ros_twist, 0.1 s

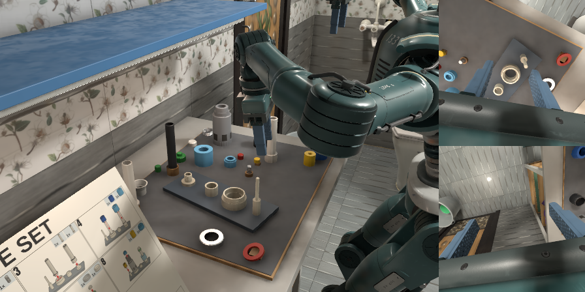R 309 -298 1191, 0 0 -100, 0 100 0, 110. L 328 288 1042, -12 -8 -99, -18 98 -6, 57. Base. Camera 67 1016 1427, 40 -79 -46, -89 -45 -1

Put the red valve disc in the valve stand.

right_twist: {linear: {x: 0.000, y: 0.000, z: 0.000}, angular: {x: 0.00, y: 0.00, z: 0.00}}
right_gripper: {position: 0.110}
left_twist: {linear: {x: -0.056, y: 0.191, z: -0.116}, angular: {x: -0.12, y: 0.09, z: 0.28}}
left_gripper: {position: 0.057}
cmd_vel: {linear: {x: 0.000, y: 0.000}, angular: {z: 0.00}}
